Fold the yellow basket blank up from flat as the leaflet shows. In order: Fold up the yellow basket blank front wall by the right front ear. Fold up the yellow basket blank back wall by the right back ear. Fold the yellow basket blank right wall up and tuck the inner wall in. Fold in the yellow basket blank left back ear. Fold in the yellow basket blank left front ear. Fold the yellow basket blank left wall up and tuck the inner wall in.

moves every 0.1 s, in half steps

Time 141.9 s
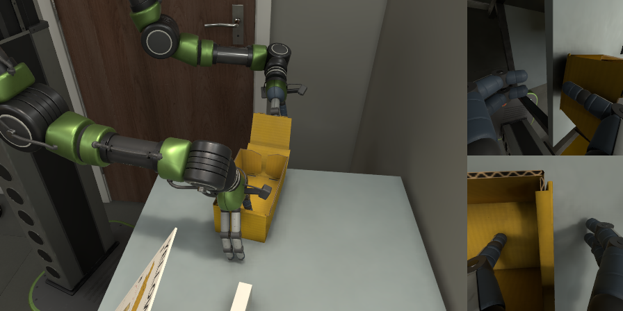C537 R502656390520598489474495404114t500434645i512565647m488566647e404588401 L529644468506578437477440423044t500531629i512470631m488470631e447590512

L484496415475492495500
L482492407472496502500
L477488407475500509500
L478488412481502510500
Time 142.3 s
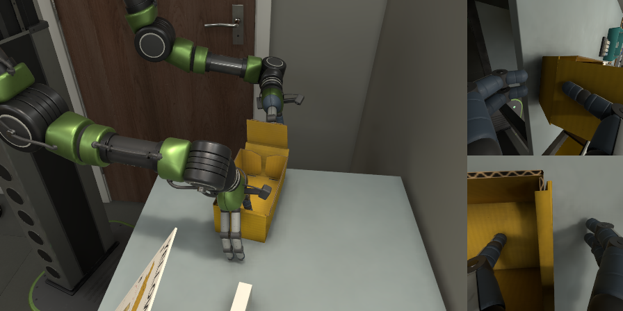C537 R502656390520597489474495404115t500433645i512565647m488566647e404588401 L525642452506568427479429433044t500531629i512470631m488470631e444591509

L478490416487502506500
L478496426500502500500
L480504434514500496500
L485512448527498490500
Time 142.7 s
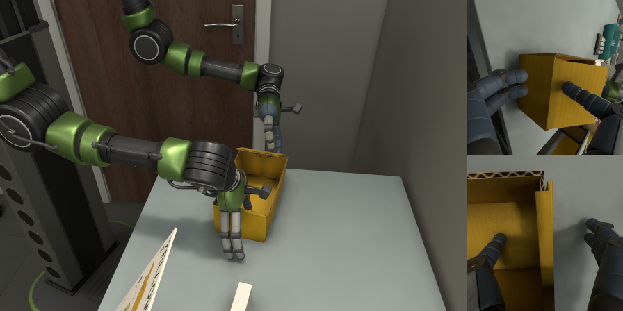C537 R502656390520597489474495404114t500434645i512565647m488566647e404588401 L522642441505567426479428433043t500530629i512470631m488470631e442592506

L489520462535496484500
L493524476538494482500t500501501
L496524483539494479500
L498524489538492475500
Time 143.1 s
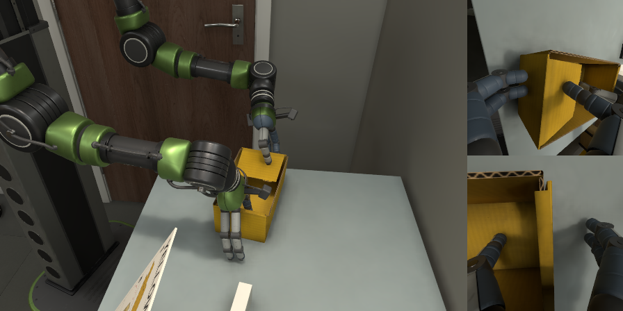C537 R502656390520597489474495404115t500433645i512565647m488566647e404588401 L521646436516582445475449418044t500532630i512470631m488470631e436593505

L500524493537492473500
L499524496536494471500
L501526497535494472500
L501528497535496472500
